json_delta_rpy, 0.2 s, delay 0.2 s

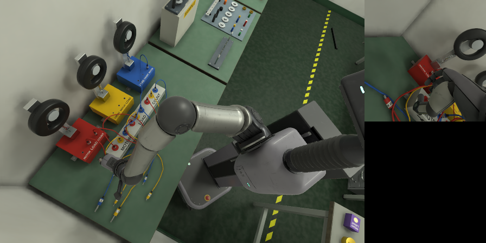R 528 -291 108, 3 -12 -99, 54 -83 12, 14, tips 14 21 90, 14 58 92, 6 37 62, -9 34 55. Base. Camera 428 -128 891, -31 -24 -92, -86 48 17

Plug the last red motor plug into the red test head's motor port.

{"arm": {"position": {"x": 3.6, "y": 2.0, "z": -19.6}, "rotation": {"roll": 2.3, "pitch": -2.0, "yaw": -2.0}}}
